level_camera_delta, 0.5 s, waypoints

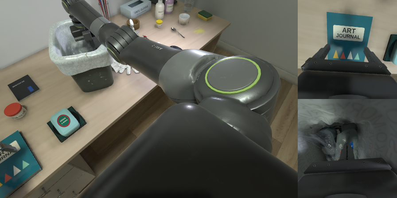R -273 478 619, 1 100 7, 91 -4 41, 1. L -529 556 108, -18 97 17, 69 0 72, 110. Camera 627, 0 83 56, 100 0 0

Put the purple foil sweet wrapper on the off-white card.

R523340518532523524501 L500500500
